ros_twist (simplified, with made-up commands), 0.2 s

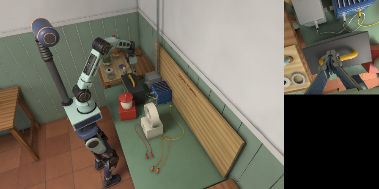R 547 165 1067, 7 -1 -100, -21 -98 -1, 0. Base. Camera -112 -1129 2149, 35 64 -69, 85 -53 -5

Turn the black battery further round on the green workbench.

twist: {linear: {x: -0.175, y: 0.149, z: 0.029}, angular: {x: -0.02, y: -0.06, z: 0.04}}
gripper: {position: 0.000}
cmd_vel: {linear: {x: 0.000, y: 0.000}, angular: {z: 0.00}}
